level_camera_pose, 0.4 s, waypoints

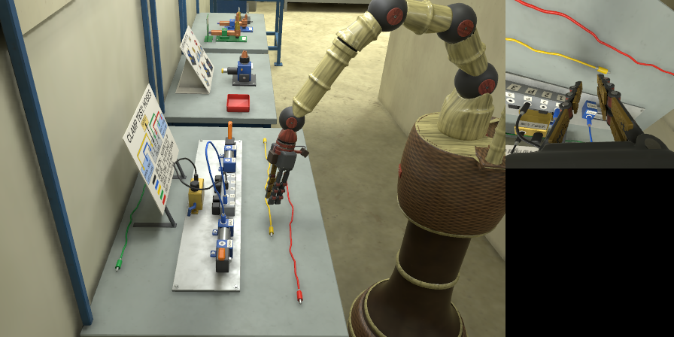R 89 909 1245, -18 97 -15, 43 -6 -90, 30. Base. Camera 1880, 1 54 84, 100 -3 0
R522727561482597485543494410030 B500500500

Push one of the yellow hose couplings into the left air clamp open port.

R523731556492599489586502450030
